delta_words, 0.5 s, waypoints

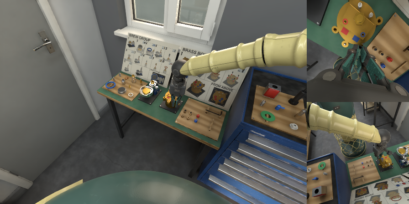R 128 632 573, 0 100 0, 98 0 -21, 9. Camera 1473, 0 74 67, 100 0 0

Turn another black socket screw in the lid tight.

R left 10 away 5 cw 32 open 15
